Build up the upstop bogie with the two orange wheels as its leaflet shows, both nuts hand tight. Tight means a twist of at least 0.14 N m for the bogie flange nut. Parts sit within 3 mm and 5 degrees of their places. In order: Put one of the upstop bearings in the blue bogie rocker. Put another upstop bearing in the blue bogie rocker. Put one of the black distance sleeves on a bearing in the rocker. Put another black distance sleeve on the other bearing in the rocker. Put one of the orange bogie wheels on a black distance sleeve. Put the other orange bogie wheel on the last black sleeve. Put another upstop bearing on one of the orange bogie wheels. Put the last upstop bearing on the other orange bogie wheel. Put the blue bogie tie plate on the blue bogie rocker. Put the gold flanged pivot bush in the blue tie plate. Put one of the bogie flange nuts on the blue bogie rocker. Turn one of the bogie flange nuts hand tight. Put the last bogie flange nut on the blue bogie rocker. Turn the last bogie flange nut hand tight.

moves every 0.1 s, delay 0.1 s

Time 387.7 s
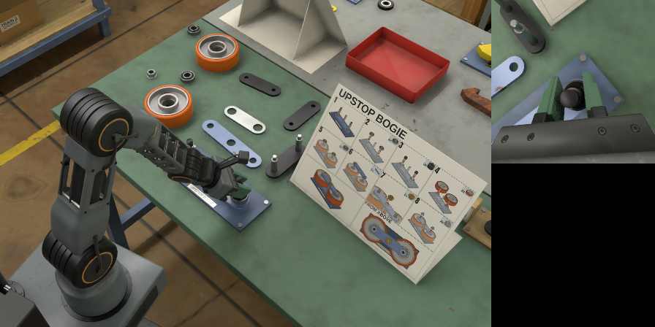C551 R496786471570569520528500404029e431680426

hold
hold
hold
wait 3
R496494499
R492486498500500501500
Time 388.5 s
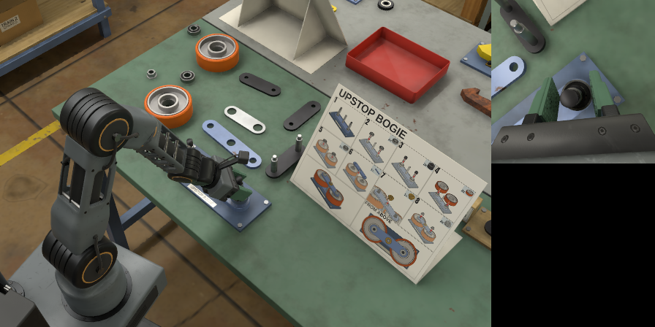C551 R496786471570569520527500404043e430680425

R488480497
R488476497
R494469499
R502466503500501500500
R519477513500502499500
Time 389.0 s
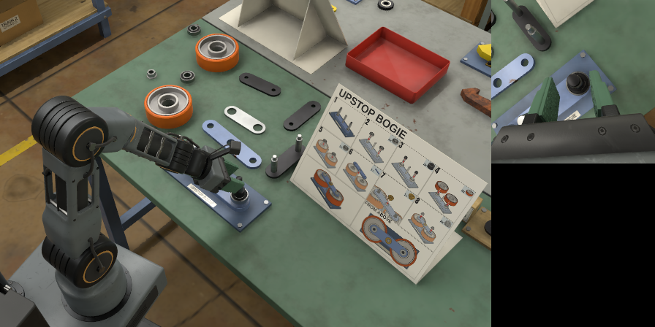C551 R492770470569570519527500404043e419675413

R536492523500503499500
R543503528499503500500
R542506528500503500500
R539510528
R537515528500502500500
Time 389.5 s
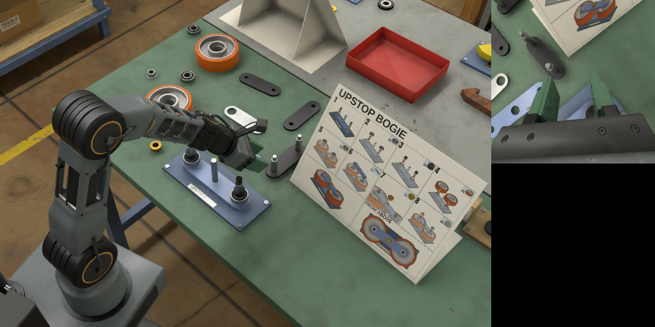C551 R513771484570570516522500402043e434682428

R535517527
R531516524500501499500
R522512518
R514508512
R507504506
